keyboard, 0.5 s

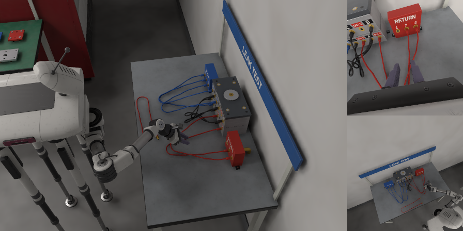R 47 1455 1048, 70 71 10, 15 -1 -99, 29. Base. Camera 1621, -1 76 64, 100 2 0

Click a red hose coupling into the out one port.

B -35 90 -0.1
